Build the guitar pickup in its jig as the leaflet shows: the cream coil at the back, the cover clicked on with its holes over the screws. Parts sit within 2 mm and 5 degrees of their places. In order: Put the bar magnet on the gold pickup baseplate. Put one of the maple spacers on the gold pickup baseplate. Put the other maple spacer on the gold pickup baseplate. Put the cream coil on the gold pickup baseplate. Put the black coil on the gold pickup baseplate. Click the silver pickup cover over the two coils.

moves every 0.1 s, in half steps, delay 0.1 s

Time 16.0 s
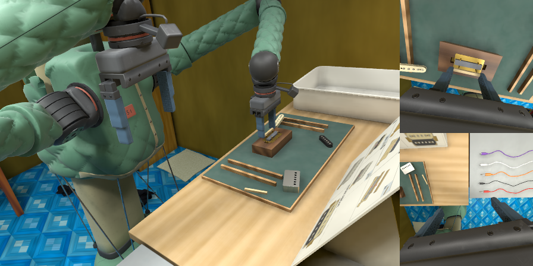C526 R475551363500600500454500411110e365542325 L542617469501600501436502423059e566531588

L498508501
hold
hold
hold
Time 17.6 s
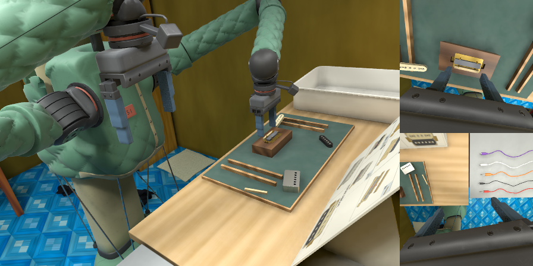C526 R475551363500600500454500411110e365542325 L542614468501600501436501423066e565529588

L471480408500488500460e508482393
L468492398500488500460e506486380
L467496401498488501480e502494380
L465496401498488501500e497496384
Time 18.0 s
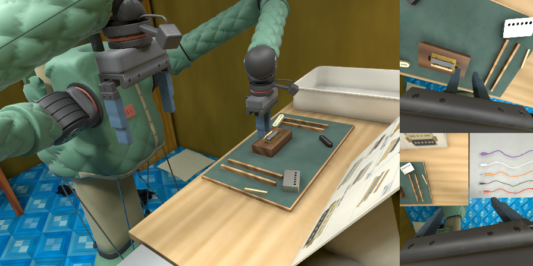C526 R475551363500600500454500411110e365542325 L536609449501600501442502418026e565523567

L466496399498486501500e493498384
L468498398497486499500e490504383
L468500398497488499500e487508387
L470508406498490501500e485514392
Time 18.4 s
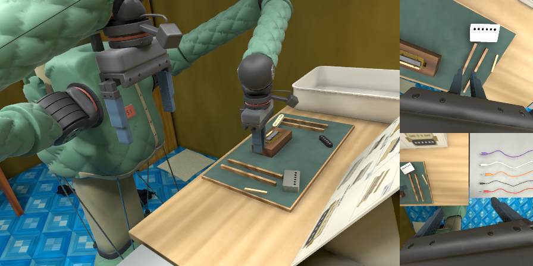C526 R475551363500600500454500411110e365542325 L529609427500600501451501413018e563522544

L473520422498490501500e486520407
L481536445498492501500e492528426
L491550476
L498550496
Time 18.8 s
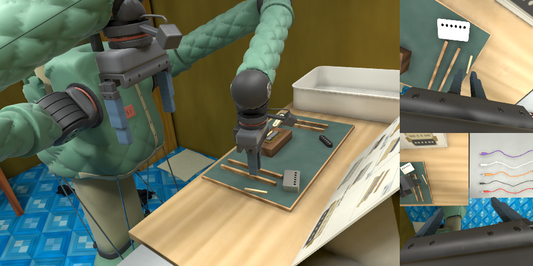C526 R475551363500600500454500411110e365541325 L523615408500600501458500409018e560525524

L499542503
L499528503
L499516503
L498506501
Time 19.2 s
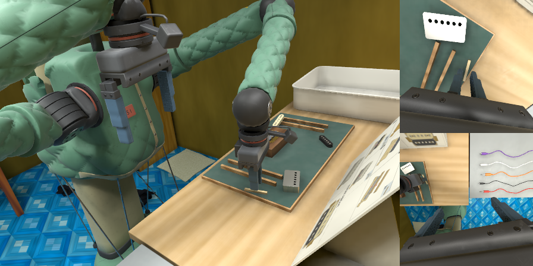C526 R476551363500600500454500411110e365542325 L523623408500600500458500409018e561529523

hold
hold
hold
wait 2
L500504504
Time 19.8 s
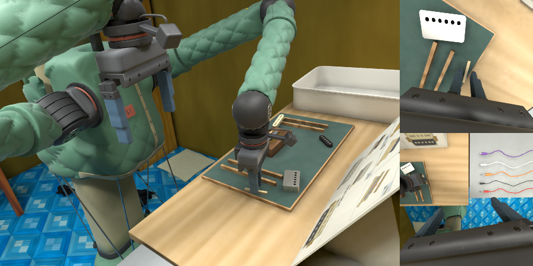C526 R475551363500600500454500411110e365542325 L523624408500600500457500410018e562530522

L500510504
L499508503
L499502503
hold
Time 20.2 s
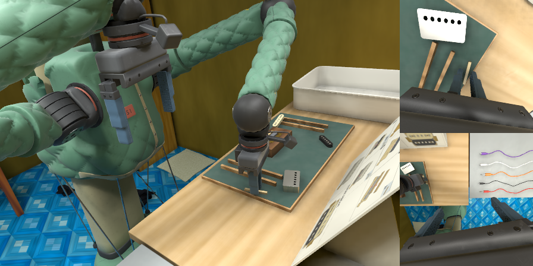C526 R475551363500600500454500411110e365542325 L523626408500600500457500410018e562531522

L499498503499500498482
hold
hold
hold
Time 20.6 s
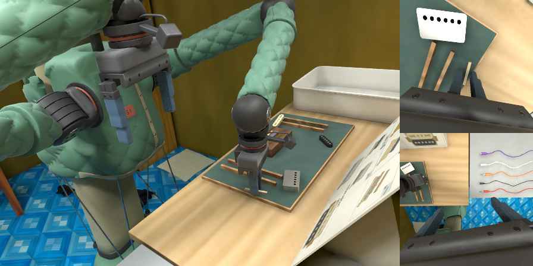C526 R475551363500600500454500411110e365542325 L523626408500600500457500410005e562530522

hold
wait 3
L499474503e496494495
L500452504500498500500e494484501
L503434512501492502500e494476511
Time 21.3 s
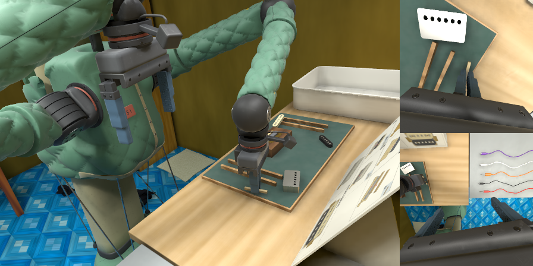C526 R475551363500600500454500411110e365542325 L523625408500600500457500410005e561529522

L506430523502486504500e496472524
L516444539504476505500
L522466552507468506500
L523486555507464506500
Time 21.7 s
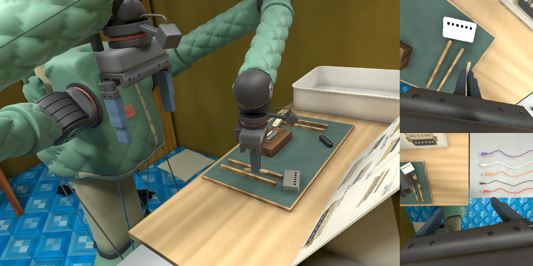C526 R475551363500600500454500411110e365542325 L525612413498600501468501405005e561522529

L523494555507464506500
L523498555507464506500e508500536
L523498555509464505500e505498535
L523496555509464505500e503496536
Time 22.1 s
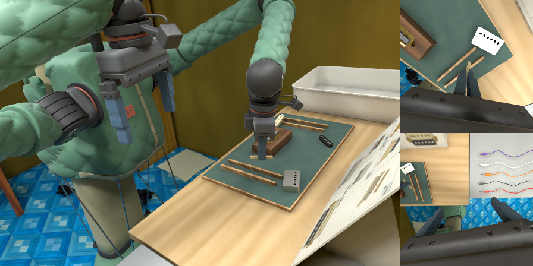C526 R476551363500600500454500411110e365542325 L530610424493600505494505400005e562520540

L522496558511464504500e505502535
L523498555511464504500e505502535
L523498555511464504500e503500534
L526496556510464502500e501498535
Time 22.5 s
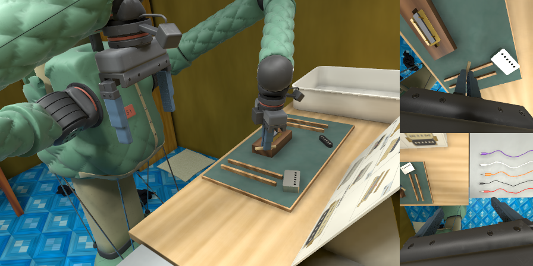C526 R475551363500600500454500411110e365542325 L535610436488599510520512403005e563519550

L523496555510466502500e502498532
L523498555512464501500
L522498556512464503500
L524498557514464502500
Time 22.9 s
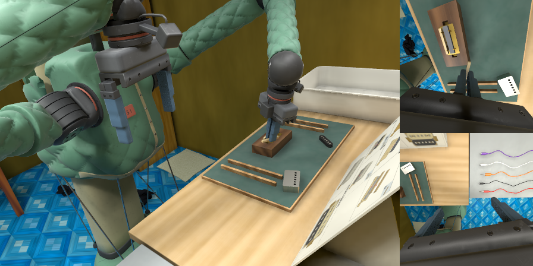C526 R475551363500600500454500411110e365542325 L542610449483597514548521415005e562516562

L523498555513466500500
L523500553513466500500e497496526
L521502550511470499500e497496521
L514508535508480498500
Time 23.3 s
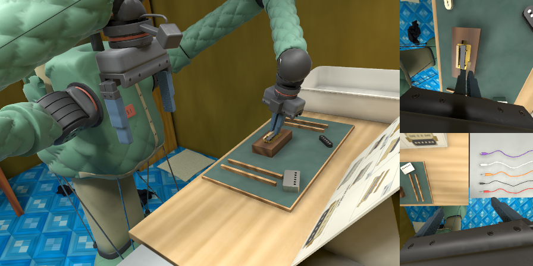C526 R475551363500600500454500411110e365542325 L546611459478596518566528430005e562515569

L507514519504488500500
L502514510503494501500
L503506505
L500500504
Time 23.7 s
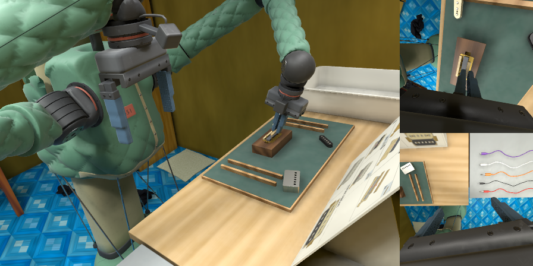C526 R475551363500600500454500411110e365542325 L548613463476595519573531439005e562516571

L499498503
hold
hold
hold
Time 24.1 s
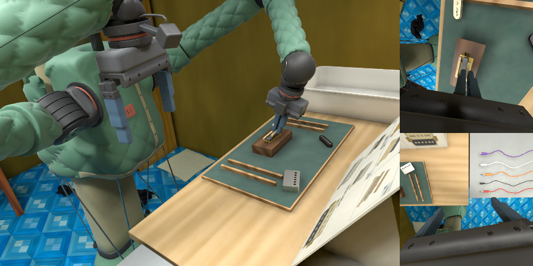C526 R475551363500600500454500411110e365542325 L549614464476595519573531439005e562516572

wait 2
L499502503502500499500
L499508503
L498510501
L498510501
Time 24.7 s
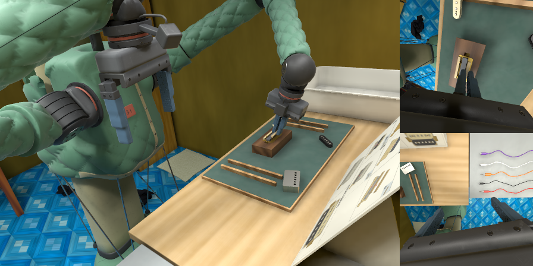C526 R475551363500600500454500411110e365542325 L549615464476595520573531439005e562516571

L499512503
L499512503
L499506503
L499502503
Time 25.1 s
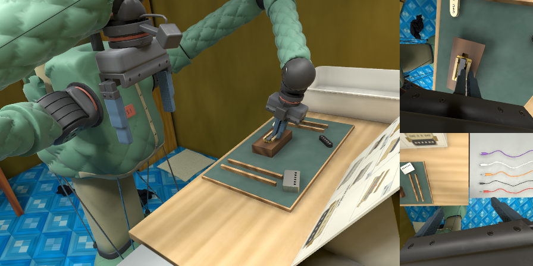C526 R475551363500600500454500411110e365542325 L549618463476595520573531439005e563517570

hold
hold
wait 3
L499498503499500498510
L499498503499500498507
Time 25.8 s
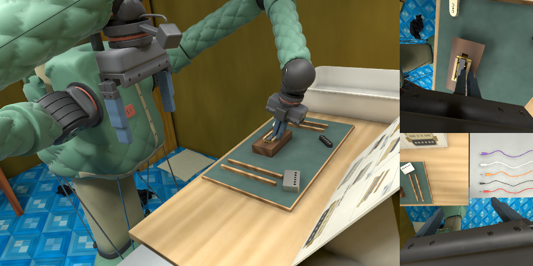C526 R475551363500600500454500411110e365542325 L549619464476595520573531439005e563518570

L499498503500500500500
hold
hold
hold
L499486503
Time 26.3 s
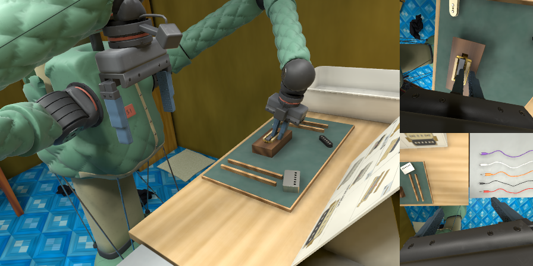C526 R475551363500600500454500411110e365542325 L549619464477595520573531439012e563518570

L500464504
L505450524500502491518e485474516
L513454558502504479500e474458543
L520468590502506471500e468460563
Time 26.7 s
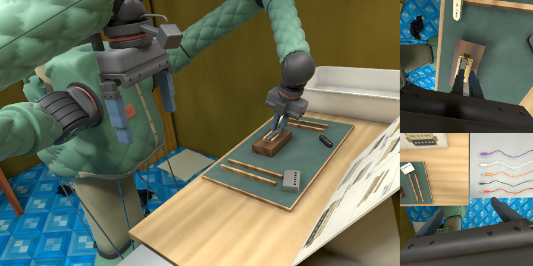C526 R476551363500600500454500411110e365542325 L550612467481596521574528439024e559511576

L524484608504508465500e468468574
L527496611506508464500e480496582
L527506606506508464500e494528587
L522522591505506469500e509558577
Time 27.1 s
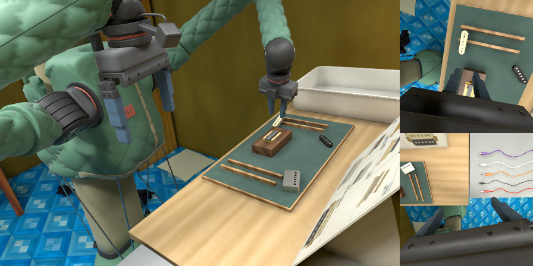C526 R475551363500600500454500411110e365542325 L555609489507597523575510435030e554510596

L516538568503504479500e518566553
L510546540502502486500e526570528
L503540516e527558505
L500530504
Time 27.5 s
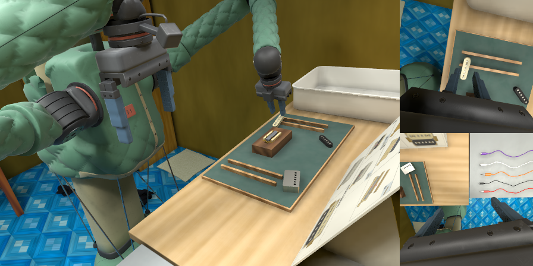C526 R475551363500600500454500411110e365542325 L558616500521595524574501433030e556520605

L499516503
L497508503
hold
hold
